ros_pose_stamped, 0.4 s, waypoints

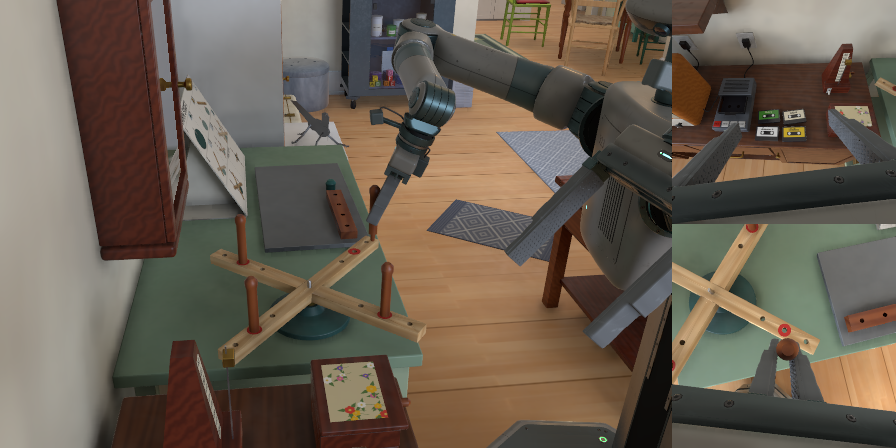R 517 -150 159, 37 -7 -93, -19 -98 0, 16. L 360 499 408, 65 20 -73, 31 -95 2, 128. Base. Camera 555 1034 743, 3 -89 -46, -100 -4 1
right_pose: {position: {x: 0.5167, y: -0.1497, z: 0.1586}, orientation: {x: 0.977, y: -0.092, z: 0.190, w: 0.017}}
right_gripper: {position: 0.0165}
left_pose: {position: {x: 0.3600, y: 0.4987, z: 0.4076}, orientation: {x: -0.918, y: -0.152, z: -0.362, w: 0.047}}
left_gripper: {position: 0.1280}
base: {forward: 0.0000, left: 0.0000, turn_left: 0.000}

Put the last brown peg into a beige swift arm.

right_pose: {position: {x: 0.5529, y: -0.1573, z: 0.1363}, orientation: {x: 0.977, y: -0.092, z: 0.190, w: 0.017}}
right_gripper: {position: 0.0000}
left_pose: {position: {x: 0.3600, y: 0.4986, z: 0.4076}, orientation: {x: -0.918, y: -0.152, z: -0.363, w: 0.048}}
base: {forward: 0.0000, left: -0.0002, turn_left: 0.000}
